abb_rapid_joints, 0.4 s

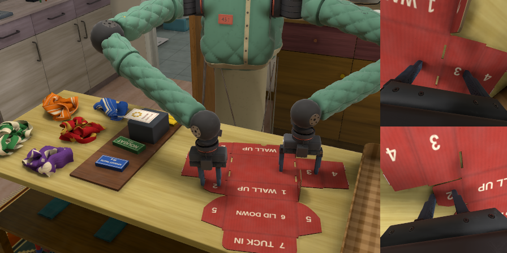R joints 92 20 -110 80 -83 68 -123, 870 8 18, 0 6 -100, -2 100 6, 40. L joints 84 52 -99 104 -97 77 -125, 757 280 15, 0 0 -100, -3 100 0, 100. Torso joints 596. Base. Camera 1838 185 825, -83 -20 -52, -21 98 -4
T_ROB_R: MoveAbsJ [91.6,19.9,-109.7,80.3,-83.4,68.3,-122.7], vmax, fine, tool0;
T_ROB_R: g_MoveTo 40.3;
T_ROB_L: MoveAbsJ [83.9,52.0,-99.3,103.9,-97.3,77.2,-125.2], vmax, fine, tool0;
T_ROB_L: g_MoveTo 100.4;
Set_torso [596.3];
Set_base [0.0,0.0,0.0];

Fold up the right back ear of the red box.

T_ROB_R: MoveAbsJ [93.1,19.1,-108.3,80.6,-82.2,69.9,-121.9], vmax, fine, tool0;
T_ROB_R: g_MoveTo 39.6;
T_ROB_L: MoveAbsJ [83.2,51.6,-100.2,103.3,-98.2,75.6,-125.1], vmax, fine, tool0;
Set_torso [597.2];
